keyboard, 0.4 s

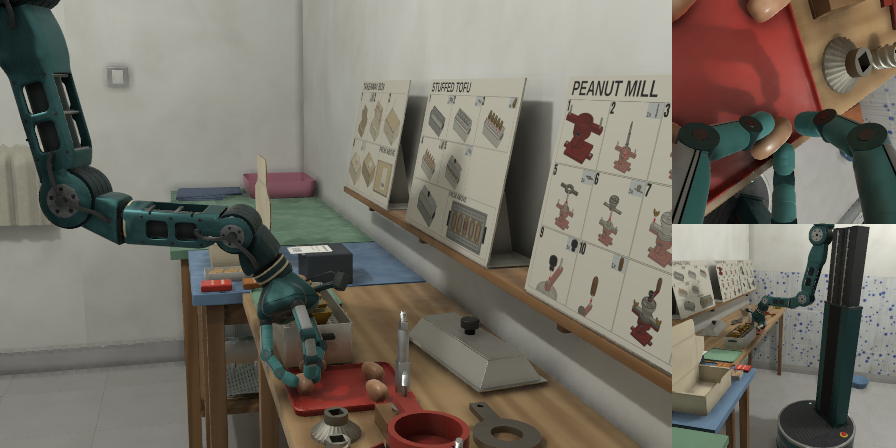R -47 421 1022, 26 78 -56, -62 -31 -72, 20, tips 0 -18 153, 16 9 153, -17 10 153. Base. Camera 1259, 0 19 98, 100 0 0

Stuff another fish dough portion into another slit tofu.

> a1 r8 w3 x2 thumb 0 -1 -1 index 2 1 -1 middle 0 1 -1
